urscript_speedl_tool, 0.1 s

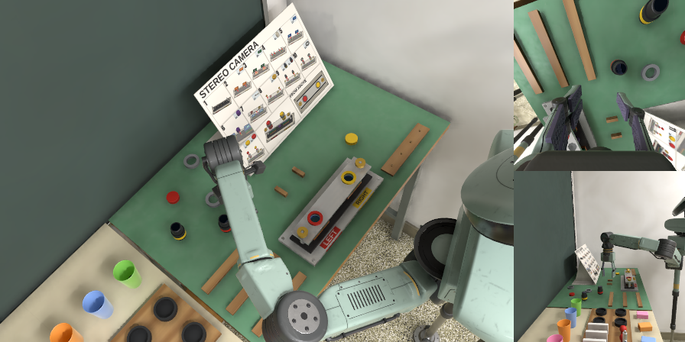R -160 1054 563, 1 100 0, -57 0 82, 58. Base. Camera 2007, -10 84 54, 99 11 0

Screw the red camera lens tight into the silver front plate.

speedl(in_tool([0.061, 0.120, 0.040, -0.02, 0.03, -1.49]), a=5)
rq_move(131)
set_base([0.000, 0.000, 0.00])
